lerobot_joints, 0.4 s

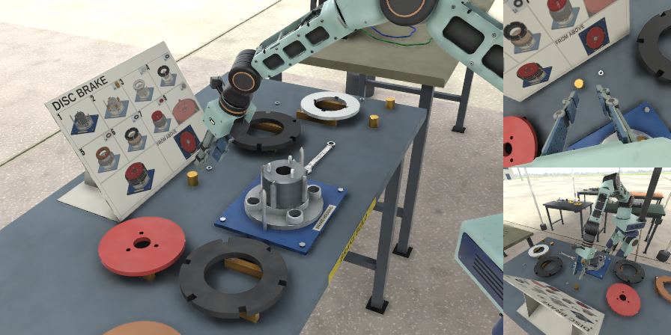R joints -33 58 15 69 -32 29 33, 608 480 87, 39 25 -89, 50 -87 -3, 42. Torso joints 395. Base. Camera -495 655 758, 82 -20 -53, -26 -97 -3
{"j1.pos": -32.8, "j2.pos": 58.1, "j3.pos": 14.8, "j4.pos": 69.5, "j5.pos": -31.9, "j6.pos": 28.6, "j7.pos": 33.3, "grip.pos": 31, "t1.pos": 395.5, "forward.pos": 0.0, "left.pos": 0.0, "turn_left.pos": 0.0}

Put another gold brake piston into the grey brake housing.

{"j1.pos": -35.0, "j2.pos": 62.8, "j3.pos": 12.8, "j4.pos": 65.9, "j5.pos": -35.9, "j6.pos": 19.8, "j7.pos": 31.4, "grip.pos": 33, "t1.pos": 395.5, "forward.pos": 0.0, "left.pos": 0.0, "turn_left.pos": 0.0}
